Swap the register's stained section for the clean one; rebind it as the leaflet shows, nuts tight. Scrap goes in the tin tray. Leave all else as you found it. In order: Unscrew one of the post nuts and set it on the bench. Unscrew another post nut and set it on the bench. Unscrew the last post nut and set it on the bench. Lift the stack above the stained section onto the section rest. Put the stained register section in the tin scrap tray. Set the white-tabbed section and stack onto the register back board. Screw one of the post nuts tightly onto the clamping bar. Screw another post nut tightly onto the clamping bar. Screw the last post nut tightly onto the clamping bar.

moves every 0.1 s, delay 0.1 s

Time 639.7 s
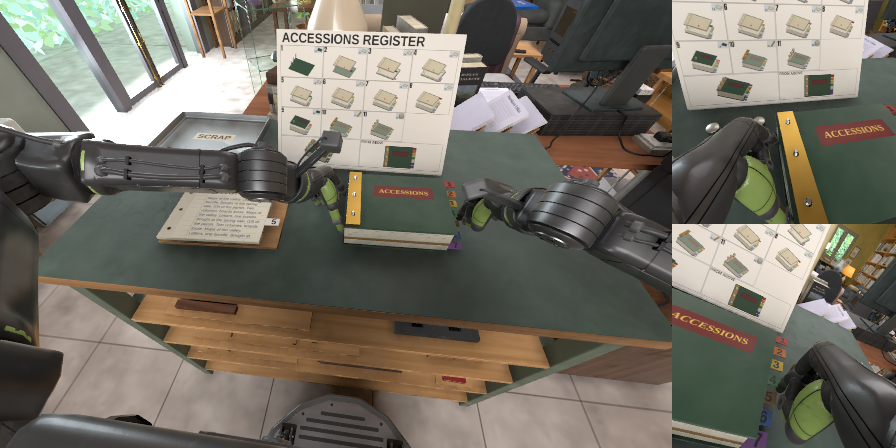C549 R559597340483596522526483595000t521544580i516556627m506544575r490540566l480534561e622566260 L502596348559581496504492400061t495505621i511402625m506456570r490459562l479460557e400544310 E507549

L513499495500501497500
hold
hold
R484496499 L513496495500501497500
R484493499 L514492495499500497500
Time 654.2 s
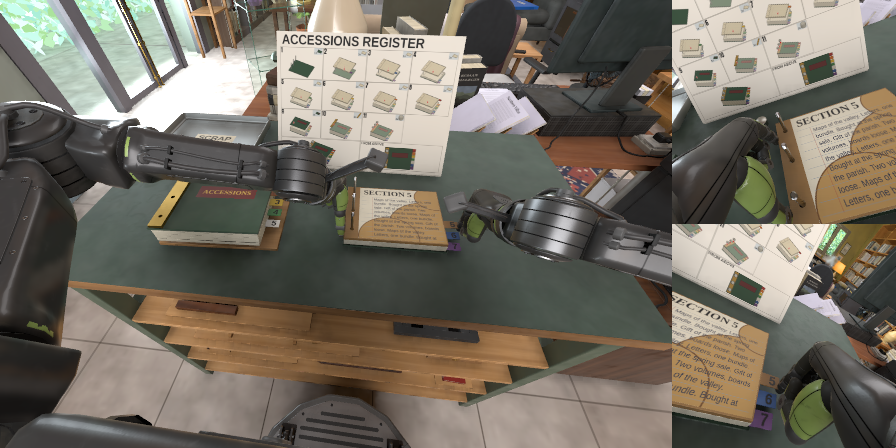C549 R558600336492598520530483594000t521544580i516554626m506544575r490540566l480534561e621555264 L502599348532595500504499400057t497500622i511401624m506456571r490460563l479461557e411541315 E507549

R490490499 L508489497500500498500
R490488498 L508487496
R490486498 L508485496
R489485498 L508484496
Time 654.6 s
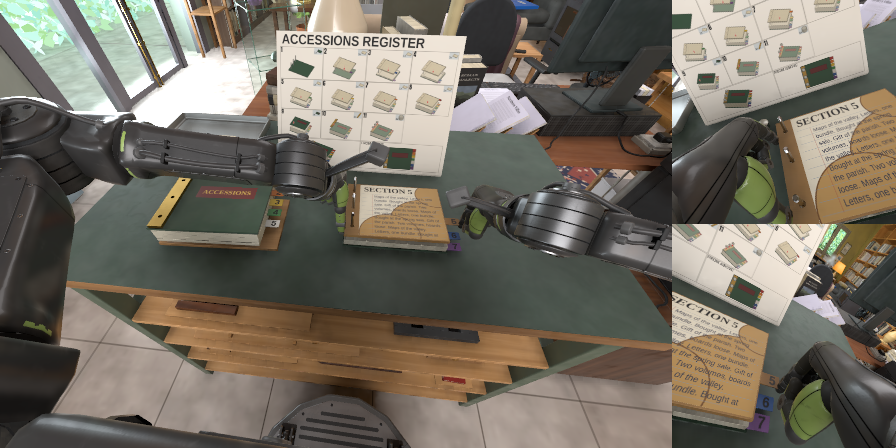C549 R558596335492598520530483594000t521544580i516555626m506544575r490540566l480534561e621554264 L502596347532595500505499400057t497500622i511400624m506456571r490460563l479461557e411539315 E507549

R489484499 L508483497
R490484499 L508483497
R490484499 L508483496e505489500
R490484499 L508483496
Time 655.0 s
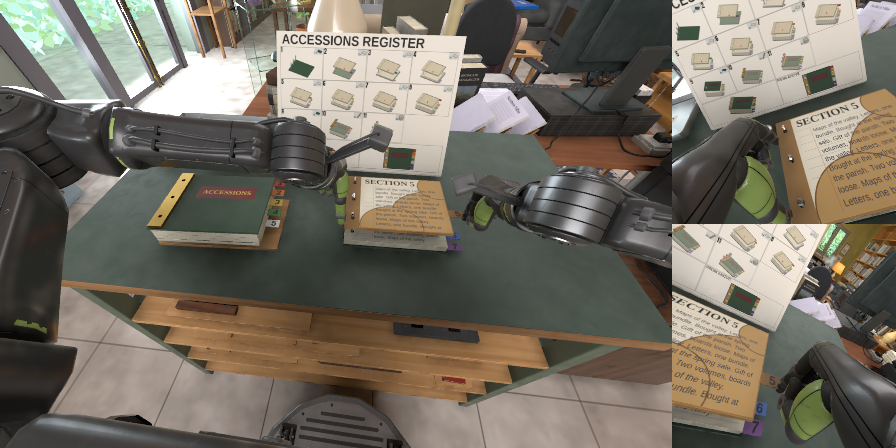C549 R558590335492598520530483594000t521544580i516555626m506544575r490540566l480534561e621551264 L502590347532595500505498400057t497500622i511400624m506456571r490460563l479461557e411536314 E507549

R490483499 L508483496
R489484499e498491504 L508484496
R489484499 L507483496
R490484499 L508483497
